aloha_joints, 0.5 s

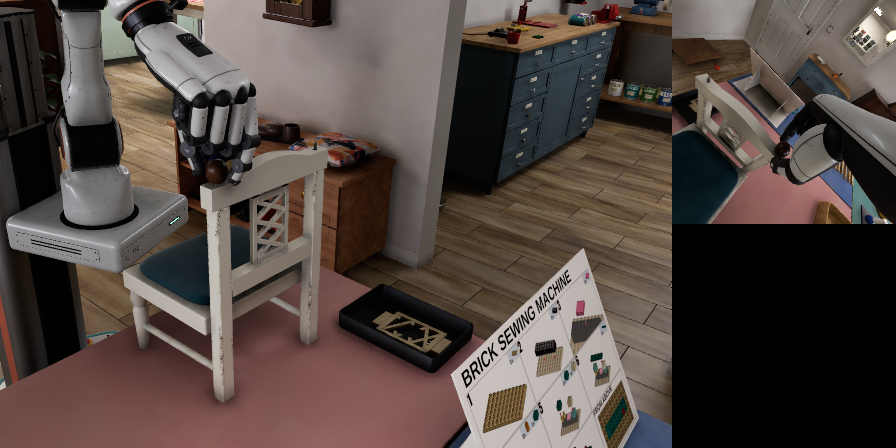R joints 46 12 74 3 77 -66, 561 -368 1143, 0 -1 -100, 99 -11 0, 18, tips 22 40 176, 22 95 178, 9 64 89, -14 61 80, -31 59 72. Torso joints 410. Base. Camera 955 -1099 1460, -26 86 -44, 95 31 5
[0.795, 0.213, 1.294, 0.053, 1.341, -1.151, 0.13, 0.022, 0.040, 0.176, 0.022, 0.095, 0.178, 0.009, 0.064, 0.089, -0.014, 0.061, 0.080, -0.031, 0.059, 0.072, 0.410, 0.000, 0.000, 0.000]

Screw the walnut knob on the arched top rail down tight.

[0.793, 0.215, 1.280, 0.046, 1.352, -1.149, 0.15, 0.022, 0.037, 0.176, 0.021, 0.096, 0.178, 0.008, 0.062, 0.103, -0.014, 0.057, 0.090, -0.030, 0.056, 0.083, 0.410, 0.000, 0.000, 0.000]
